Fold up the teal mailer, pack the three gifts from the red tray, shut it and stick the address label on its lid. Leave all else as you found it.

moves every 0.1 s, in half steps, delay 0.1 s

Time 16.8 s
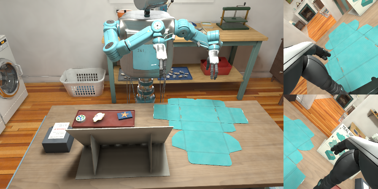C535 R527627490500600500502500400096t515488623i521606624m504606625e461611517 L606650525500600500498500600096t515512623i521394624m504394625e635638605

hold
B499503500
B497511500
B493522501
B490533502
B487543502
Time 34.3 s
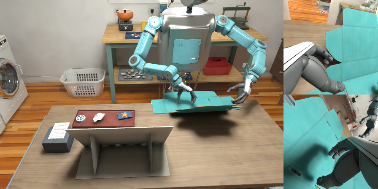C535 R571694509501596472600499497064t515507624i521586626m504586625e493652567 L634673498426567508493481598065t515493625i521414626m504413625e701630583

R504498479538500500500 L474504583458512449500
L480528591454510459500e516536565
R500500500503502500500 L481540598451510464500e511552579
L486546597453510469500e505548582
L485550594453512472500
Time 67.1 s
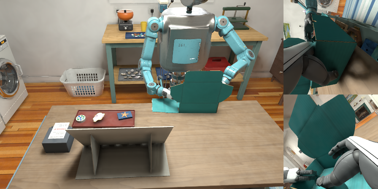C535 R567681513600505505506490401066t515506625i521587626m504587625e506675604 L616694507498579439600503501005t516463622i522444624m504441624e689651587

Rm499500501 L507494496500496494500t500484494i499515494m501507498
L510494496t500483493i499517493m501508497
L510496496500498497500t500482493
Rt486497498 L507498496t500481492i497517493m500508496
Rt486496498m498499500 Lt500480492m500509496
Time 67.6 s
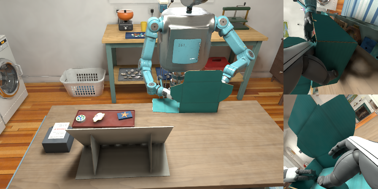C535 R567681513600505505506490401063t515509624i521587626m504588626e506675604 L617692507501579438600501503004t516462622i523444625m505442624e689651587

Lt500480491i497518492
Rt485495498m498498499
L507510496
L507526496
L507536496
Rt486495498m499500500 L506536497
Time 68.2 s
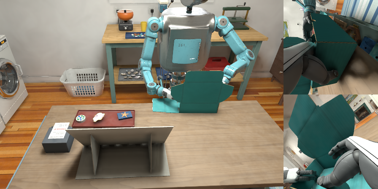C535 R568681513600505505506490401063t515508624i521587626m504586625e507675604 L617695507502579438600501503004t516462623i523444625m504442624e688652587

L507540498
Rt486494498 L507544498
Rt486494497 L507540498t505477491i497516493m500506498
Rt486494497
Rt486493497 L507530498
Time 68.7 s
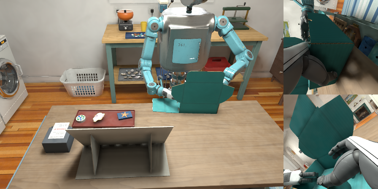C535 R568681513600505505506489401063t515509625i521587626m504586625e507675604 L616697507501578437600502504004t512463622i521446624m504444623e688653588

Rm499500501 L508514497
Rt486492498 L507506496
Rt486492497m499501500 L507506496
hold
hold
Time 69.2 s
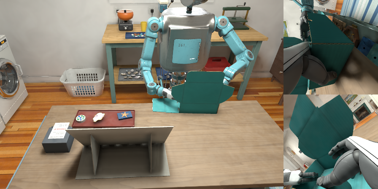C535 R568681513600505505506490401065t515507625i521587626m504587626e507675604 L617697507502579439600501504004t511462623i518445625m504443624e688653588

L504520496t506481492i501515494
Rt487494497 L504532496t505483493i502513494m501505497
Rt487495497 L506540497t505484494i501512495m500504498
L508546497t506484494i501511495
Rt488496497 L510548498t506485494i500509496m500502499
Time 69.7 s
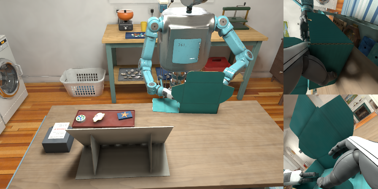C535 R568681513600505505506490401066t515507624i521587626m504588625e507675604 L616697507501578438600501504004t511464623i521446624m504444623e687653588

Rt488497497 L510542498t506485495
Rm500499500 L510522498i499508497
L508504500t506486496
L507500498
Rt486495498 Lt505487496i499510496
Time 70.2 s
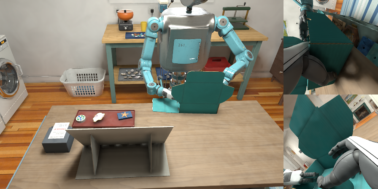C535 R568682513600505505506490401064t516508623i521587626m505587625e506675604 L617698507502579439600500504005t512463623i521445624m504443624e687653587

Lt504488496
Rm498500500
R500514503t487492497i500504500m498504500
R500488503t487485497i500509500m497511500
R496464502500502500500t487479497i500514500m497519499
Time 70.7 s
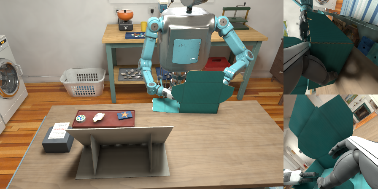C535 R568681513600506505506490401068t514505623i521589626m504588625e506675604 L617697507502579438600500504005t512463623i521444625m504442624e688653588

R469464498503506503500t493483498i500509500m499518499
R439482497507508510500t506495502i500506500m501508500 Lt503486495i499511496m500505499
R424496496510510512500t511503503i500503499m502500500
R426502496510512515500t510504503
R449526498509510528500m501498500
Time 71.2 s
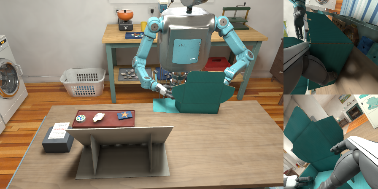C535 R555676512599514499500496400096t511490623i521601626m504605625e495672607 L617697507502579439600500504005t512464623i520445625m504443624e688653588

R474550498508506541500
R494564497504502548500
R507564498501500545500
R527542498499500530500
R544516497500500514500
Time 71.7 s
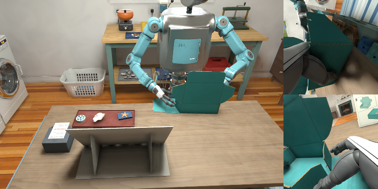C535 R551691512588548497496500400096t515491624i521600626m504604625e485667606 L617698507502579439600500504005t512464623i520445625m504444624e688653588

R552504497
R555504500
R555504500500500503500t501500500i501504499
R559504498
R559502498i501505498 Lt504483494i500508497m500502499
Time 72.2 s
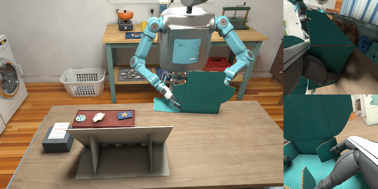C535 R564692511585552497496500400096t513490624i521601626m504604625e493670604 L618698507503579439600500504005t511465623i520447624m504445624e688652588

R548502499500500503500t503500500
R500500500502500507500
R450494500502500510500t502499500i500502499
R424492502500500511500i500502499
R421492505499500513500t500498499
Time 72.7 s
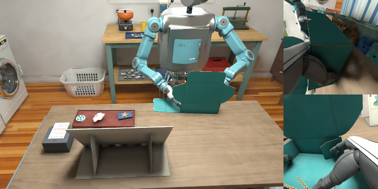C535 R564692511582557497496500400095t516492624i521600626m504603625e496672603 L618698507502579439600500504005t511465623i521446625m504444624e688653588

R422490503502500513500i500505498
R428490503500500511500t499499500i500504499
R455496501
R484500502500498503500 Lt503484495
hold
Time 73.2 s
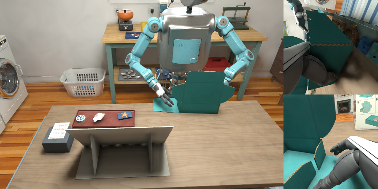C535 R547690512577564496496499400096t516490624i521602625m504603625e483666605 L617698507502579439600500504005t511465623i521446625m504444624e688653588

R501500499
hold
Rt499502501i500501500m500499500 Lt503485495i500508497
Rt499508501i500495500m500493500 L500500500t501493498i500504498m500502499
Rt500513500i500490500m500488500 L500496500t500501500i499500500m500499500
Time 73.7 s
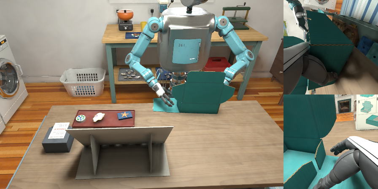C535 R547690512577564497497500400096t515491624i521603625m504603625e483665605 L617698507502579439600500504005t511465623i521446625m504444624e688653588

R483484500497482509500i500491500m500488500 L500490500i500499500
R456458500496452521500t500507499i500495498m500494500 L501486499t500501500i500498500m500498500
R446444504481434526500t500504499i500494499m500495500 L503464494514504500500t500502500i500498500m500498500
R457450517462434522500i500497500m500496500 L504432490535508501500t500503500i500497500m500496500
R477464527447444513500m500499500e482486510 L505408489550512500500t502509500i500489500m500491500
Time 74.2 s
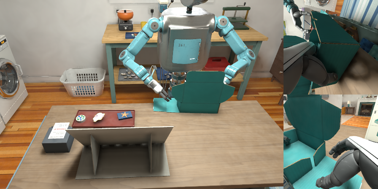C535 R539682514564575515531492405070t515505625i521589625m504589625e473656596 L618692507501583445600500502011t511468624i521443625m504441624e689651586

R491478536434452503500t500510500i500495500m500497500 L503402489554514499500t503514501i500484501m500485501
R498494542426460499500t500502500i500498500m500499500 L479426491551508499500t503517501i500480501m500485501
R498506548425468498500t500507500i500495500m500496500 L443468493544498500500t502516500i500482500m500484500
R497524561422484498500t500496500i500501500m500501500 L422500495538492500500m500488500
R495546572421502496500m500501500 L416508495535492498500
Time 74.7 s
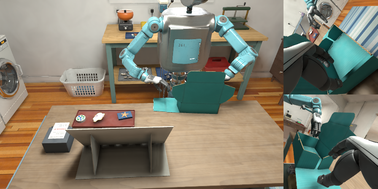C535 R537679524560579487562444445059t515511625i521585626m504586625e472658607 L610676506499599485600501497052t514487624i521419626m504421625e680639566

R489566581421516496500 L438532496525494499500t501502500
R488578582424524496500 L472570498511496500500
R492594570439524497500 L494592500
R498610545460516498500e577518521 L500588500
R499616518479508499500e519514474 L499574499
